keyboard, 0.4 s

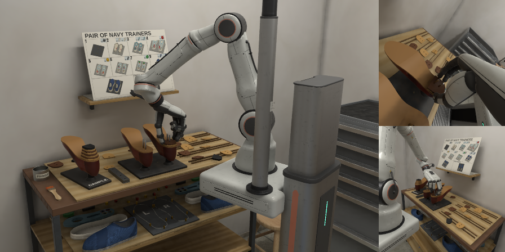R -86 571 1712, 0 100 1, 76 -1 65, 51, tips 21 31 176, 34 105 179, 9 102 178, -14 58 93, -31 56 83. Base. Camera 717, 0 29 96, 100 0 0

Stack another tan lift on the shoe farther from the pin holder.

> r4 x1 index -1 -3 -1 little 1 -1 1
